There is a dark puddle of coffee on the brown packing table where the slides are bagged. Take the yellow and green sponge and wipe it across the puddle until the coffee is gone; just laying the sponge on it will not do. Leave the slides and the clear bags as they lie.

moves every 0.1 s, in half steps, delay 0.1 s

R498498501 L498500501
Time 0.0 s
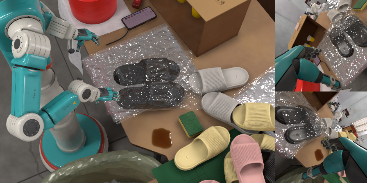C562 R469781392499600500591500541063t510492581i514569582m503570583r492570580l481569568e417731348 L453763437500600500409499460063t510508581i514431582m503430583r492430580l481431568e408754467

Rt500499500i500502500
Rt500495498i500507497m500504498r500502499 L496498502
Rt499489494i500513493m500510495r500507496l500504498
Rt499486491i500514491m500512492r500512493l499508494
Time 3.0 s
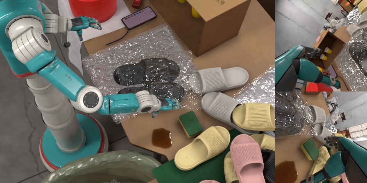C562 R523798388512599489588495547063t510481575i514580576m503581577r492581574l481578561e457739372 L457746439531594513414534462063t510508581i514431582m503430583r492430580l481431568e411754463

hold
hold
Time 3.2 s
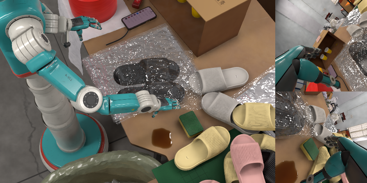C562 R523798388512599489588495547063t510481575i514580576m503581577r492581574l481578561e457739372 L457746439531594513414534462063t510508581i514431582m503430583r492430580l481431568e411754463

R492496502 L494498501
R490494503
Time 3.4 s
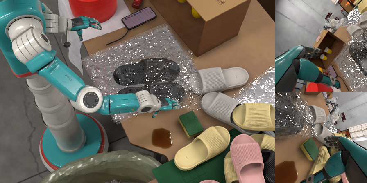C562 R523798388512599489588495547063t510481575i514580576m503581577r492581574l481578561e457739372 L457746439531594514414534462063t510508581i514431582m503430583r492430580l481431568e411754463

hold
hold
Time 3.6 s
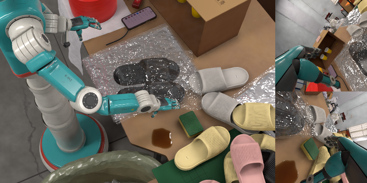C562 R522798388512599489588495547063t510481575i514580576m503581577r492581574l481578561e457739372 L457746439531594513414534462063t510508581i514431582m503430583r492430580l481431568e411754463

hold
hold
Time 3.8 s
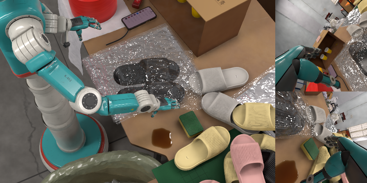C562 R522798388512599489588495547063t510481575i514580576m503581577r492581574l481578561e457739371 L457746439531594513414534462063t510508581i514431582m503430583r492430580l481431568e411754463

L496502502
Re499506498 L496504502e502506499
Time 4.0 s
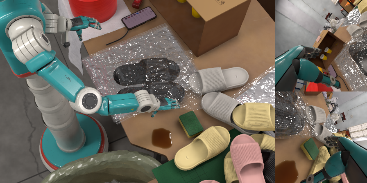C562 R522798389512599489588495547063t510481575i514580576m503581577r492581574l481578561e457739372 L457746439531594513414534462063t510508581i514431582m503430583r492430580l481431568e411754463

R496496502 L496508502e504512498
Re499512489 L498512501e504514498
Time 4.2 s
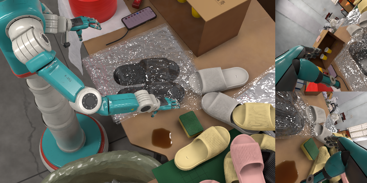C562 R522798389512599489588495547063t510481575i514580576m503581577r492581574l481578561e456740371 L457747439531594514414534462063t510508581i514431582m503430583r492430580l481431568e410754464

Re499512489 L497516499e502518499
Re498514488 L496520500e502520499
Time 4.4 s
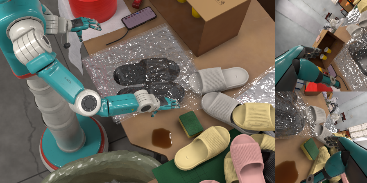C562 R522798389512599489588495547063t510481575i514580576m503581577r492581574l481578561e456741370 L457748439531594514414534462063t510508581i514431582m503430583r492430580l481431568e411756463

R496496500e497518486 L496524502e502524499
Re498520483 L496528502e502528499
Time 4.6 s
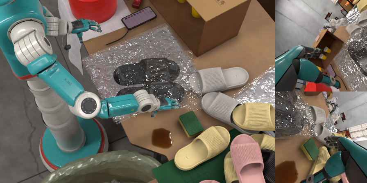C562 R522798389512599489588495547063t510481575i514580576m503581577r492581574l481578561e456743369 L457750439531594513414534462063t510508581i514431582m503430583r492430580l481431568e411758463

R496496502e500522484 L498530501e502532499
Re500522484 L498532501e504534498
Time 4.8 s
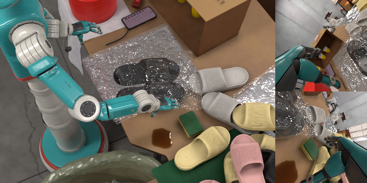C562 R522798388512599489588495547063t510481575i514580576m503581577r492581574l481578561e455745367 L457754439531594514414534462063t510508581i514431582m503430583r492430580l481431568e411761463

Re500524484 L498536501e504538498
Re502524483 L496540502e502540499
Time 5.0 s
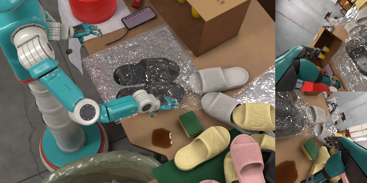C562 R522798389512599489588495547063t510481575i514580576m503581577r492581574l481578561e455747365 L457757439531594514414534462063t510508581i514431582m503430583r492430580l481431568e411764463

Re502524483 L496544502501500502500e502542499
Re503524485 L496546502499500503500e502542499
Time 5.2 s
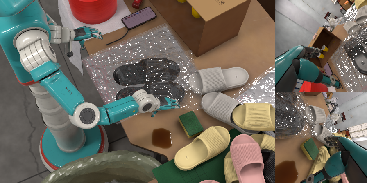C562 R522798389512599489588495547063t510481575i514580576m503581577r492581574l481578561e455750363 L457761439531594514414534462063t510508581i514431582m503430583r492430580l481431568e411769463

Re503524485 L498546501e502544499
Re504524486 L498546501498500501500e500544500
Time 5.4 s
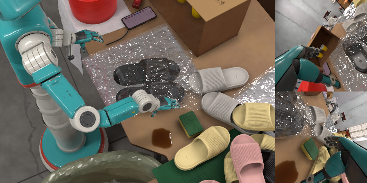C562 R522798389512599489588495547063t510481575i514580576m503581577r492581574l481578561e455752361 L457767439530594514414533462063t510508581i514431582m503430583r492430580l481431568e411773463

Re505524488 L498548501e498544501
R498496501e505524488 L498550501499500503500e498544501
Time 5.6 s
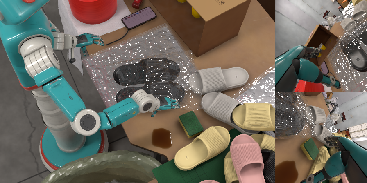C562 R522798389512599489588495547063t510481575i514580576m503581577r492581574l481578561e455755359 L457772439530595513414532462063t510508581i514431582m503430583r492430580l481431568e410778464

Re506524490 L498552501e498544501
Re506524490 L498550501499500503500e498544501
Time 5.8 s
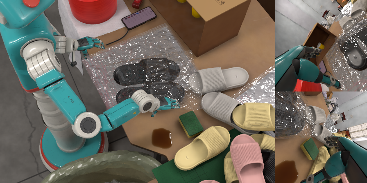C562 R522798389512599489588495547063t510481575i514580576m503581577r492581574l481578561e456757358 L457777439529595513413532461063t510508581i514431582m503430583r492430580l481431568e410783464

Re506522490 L496548502e500544500
Re506522490 L496546502498500501500e501544502
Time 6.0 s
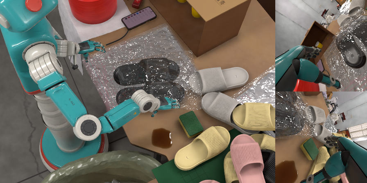C562 R522797389512599489588495547063t510481575i514580576m503581577r492581574l481578561e456759356 L457783439528595513413531461063t510508581i514431582m503430583r492430580l481431568e410787464

Re505524493 L498544501498500501500e502544499
Re506524494 L498544501499500503500e504542498
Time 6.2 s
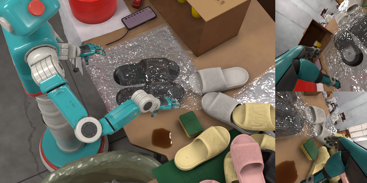C562 R522797389512599489588495547063t510481575i514580576m503581577r492581574l481578561e457762355 L457788440527595512413530461063t510508581i514431582m503430583r492430580l481431568e410792464

Re506524494 L498546501e502542499
Re506524494 L498544501499500503500e502542499
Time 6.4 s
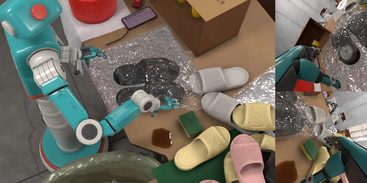C562 R522797389512599489588495547063t510481575i514580576m503581577r492581574l481578561e457764354 L457792440527596512413529461063t510508581i514431582m503430583r492430580l481431568e410797464

Re506524494 L498540501e504542498
R496500500e507524496 L498536501498500501500e507542496
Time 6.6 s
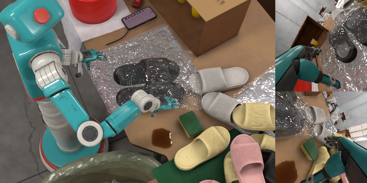C562 R522797389512599489588495547063t510481575i514580576m503581577r492581574l481578561e458766354 L457797440526596512412528461063t510508581i514431582m503430583r492430580l481431568e410801464

Re507526496 L498534501498500501500e509542495
Re506524499 L498532501e509538495
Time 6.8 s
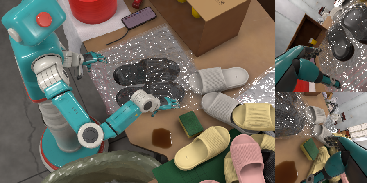C562 R522798389512599489588495547063t510481575i514580576m503581577r492581574l481578561e459768353 L457801440525596511412528461063t510508581i514431582m503430583r492430580l481431568e410806464

Re506520499 L496528502499500503500e505530497
Re505516502 L496524502e502524499
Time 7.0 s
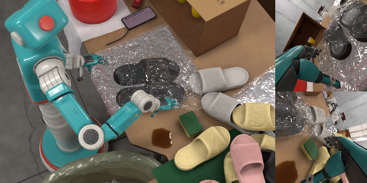C562 R522798389512599489588495547063t510481575i514580576m503581577r492581574l481578561e459771353 L458805440525596511412527461063t510508581i514431582m503430583r492430580l481431568e411810463

Re505514502 L498522501e500520500
L498518501e501516502
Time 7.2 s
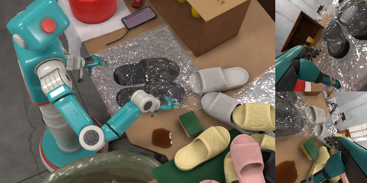C562 R522797389512599489588495547063t510481575i514580576m503581577r492581574l481578561e460772353 L457808440524597510412526461063t510508581i514431582m503430583r492430580l481431568e411813463

L498514501e503512501
L498508501e502508499
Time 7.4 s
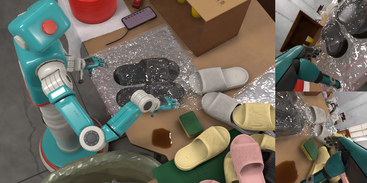C562 R522797389512599489588495547063t510481575i514580576m503581577r492581574l481578561e460773352 L458810440524597511412526461063t510508581i514431582m503430583r492430580l481431568e411814463

hold
hold
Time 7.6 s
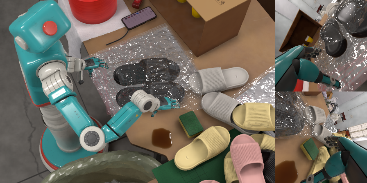C562 R522797389512599489588495547063t510481575i514580576m503581577r492581574l481578561e460774352 L458811440524597511412526461063t510508581i514431582m503430583r492430580l481431568e411815463

R516512500499500498500
R538524499
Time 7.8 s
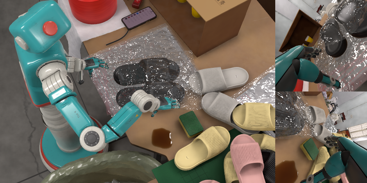C562 R522797389512599489588495547063t510481575i514580576m503581577r492581574l481578561e460774352 L458811440524597511412526461063t510508581i514431582m503430583r492430580l481431568e411815463

R562538500496500497500
R578548500
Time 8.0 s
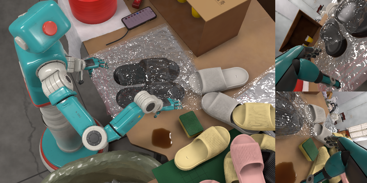C562 R526800388512599489588494547063t510481575i514580576m503581577r492581574l481578561e462777355 L458811440524597511412526461063t510508581i514431582m503430583r492430580l481431568e411815463

R585554501496500497500
R580558499494500497500
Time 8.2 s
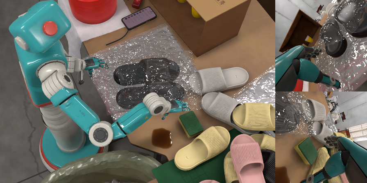C562 R534805388513598487588495547063t510481575i514580575m503581577r492581574l481578561e467782362 L458811440524597511412526461063t510508581i514431582m503430583r492430580l481431568e411815463

R560552501
R539540501496500497500
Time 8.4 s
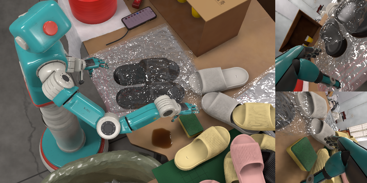C562 R543811388513598486588495547063t510481575i514580575m503581577r492581574l481578561e472783370 L458811440524597511412526461063t510508581i514431582m503430583r492430580l481431568e411815463

R518522499 L496500500
hold
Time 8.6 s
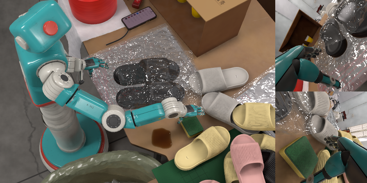C562 R548816389514598485588495547063t510481575i514580575m503581577r492581574l481578561e476783376 L458811440524597511412526461063t510508581i514431582m503430583r492430580l481431568e411815463

R496500500499500498500
hold
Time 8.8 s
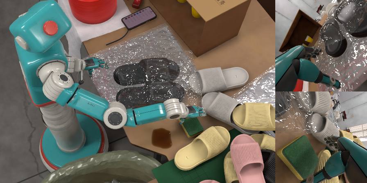C562 R549817389514598484588495548063t510481575i514580575m503581577r492581574l481578561e476783378 L457811440524597511412526461063t510508581i514431582m503430583r492430580l481431568e411815463

R496500500
R496514500
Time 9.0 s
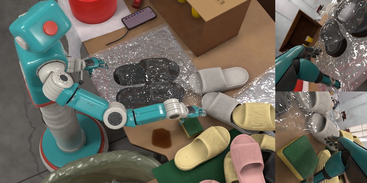C562 R549817389515598484588495548063t510481575i514580575m503581577r492581574l481578561e476783378 L457811440524597511412526461063t510508581i514431582m503430583r492430580l481431568e411815463

R494528501
R494540501
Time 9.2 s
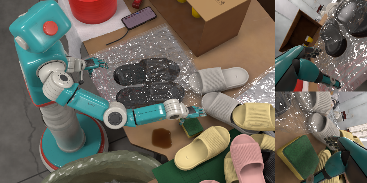C562 R549818388515598484588495547063t510481575i514580575m503581577r492581574l481578561e476783378 L457811440524597511412526461063t510508581i514431582m503430583r492430580l481431568e411815463

R496544500
R496538502
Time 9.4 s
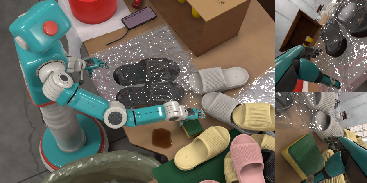C562 R549823388515598484588495547063t510481575i514580575m503581577r492581574l481578561e476784379 L457811440524597511412526461063t510508581i514431582m503430583r492430580l481431568e411815463

R495528503
R494516501
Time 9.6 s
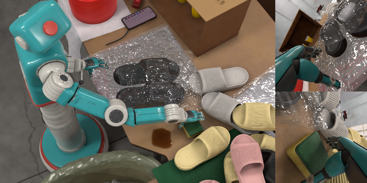C562 R550827388515598484588495547063t510481575i514580575m503581577r492581574l481578561e477785382 L458811440524597511412526461063t510508581i514431582m503430583r492430580l481431568e411815463

hold
hold
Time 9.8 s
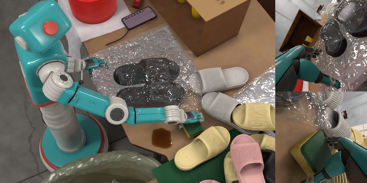C562 R550830388515598484588495547063t510481575i514580575m503581577r492581574l481578561e477785383 L458811440524597511412526461063t510508581i514431582m503430583r492430580l481431568e411815463

hold
hold
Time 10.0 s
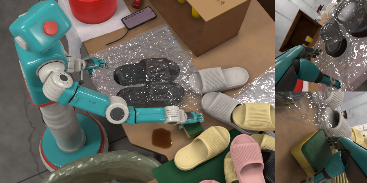C562 R550830388515598484588494547063t510481575i514580575m503581577r492581574l481578561e477785384 L457811440524597511412526461063t510508581i514431582m503430583r492430580l481431568e411815463

hold
R492496502
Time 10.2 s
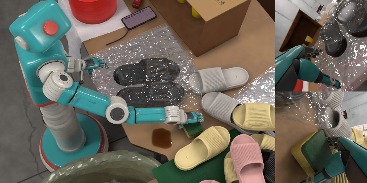C562 R550830388515598484588494548063t510481575i514580575m503581577r492581574l481578561e477785384 L457811440524597511412526461063t510508581i514431582m503430583r492430580l481431568e411815463

hold
R492496502
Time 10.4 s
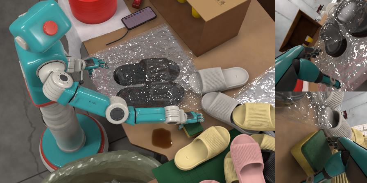C562 R549830388515598484588494548063t510481575i514580575m503581577r492581574l481578561e477785383 L457811440524597511412526461063t510508581i514431582m503430583r492430580l481431568e411815463

hold
hold
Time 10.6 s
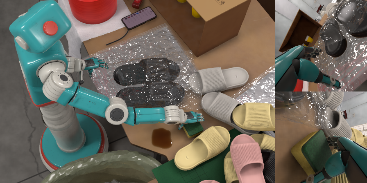C562 R549830388515598484588494547063t510481575i514580575m503581577r492581574l481578561e477785383 L457811440524597511412526461063t510508581i514431582m503430583r492430580l481431568e411815463

Rt500502502i500495504m500493504r500493504l500494504
Rt500512506i500489507m500487506r500487506l500490508
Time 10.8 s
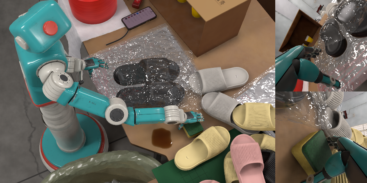C562 R549830388515598484588495548063t510481575i514580575m503581577r492581574l481578561e477785383 L457811440524597511412526461063t510508581i514431582m503430583r492430580l481431568e411815463

Ri500487506m500487505r500487505l500490507
Ri500484504m500488503r500489503l500488506
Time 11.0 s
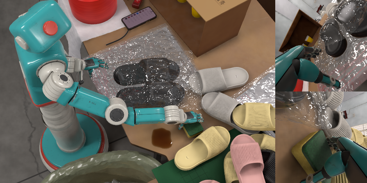C562 R549830388515598484588495548063t510484577i514576579m503575580r492575577l482572566e477785383 L457811440524597511412526461063t510508581i514431582m503430583r492430580l481431568e411815463

Ri500487502m500490501r500488501
Rt500504501i500488500m500487500r500487500
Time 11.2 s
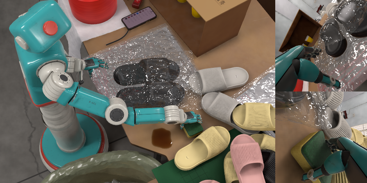C562 R549829388515598484588494548063t510492581i514567582m503567582r492567580l481565569e477785383 L457811440524597511412526461063t510508581i514431582m503430583r492430580l481431568e411815463

Rt500510501i500488500m500488500r500488500l500491501
Ri500494500m500495500r500495500
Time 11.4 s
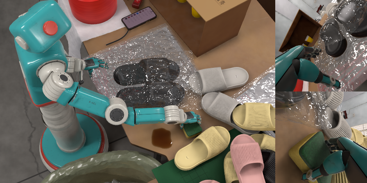C562 R549830388515598484588494547059t510491581i514561583m503560583r492560580l482560571e477785383 L457811440524597511412526461063t510508581i514431582m503430583r492430580l481431568e411815463

Rt500499500i500494500m500495500r500495500
Rt500506501i500497500m500499499r500495500l500497500
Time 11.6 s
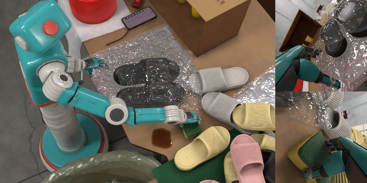C562 R549830388515598484588495547051t510496581i513557582m503556583r492555580l482555572e477785383 L457811440524597511412526461063t510508581i514431582m503430583r492430580l481431568e411815463

Rt500513501i500494500m500497499l500497500
Rt500519502i500493500m500497500
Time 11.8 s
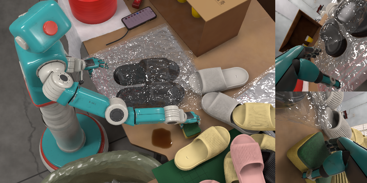C562 R549830388515598484588495547053t511492581i513556583m503555583r492554580l481553572e477785383 L457811440524597511412526461063t510508581i514431582m503430583r492430580l481431568e411815463

R493494499m500497500
R485480497500498500500m500497500r500496500
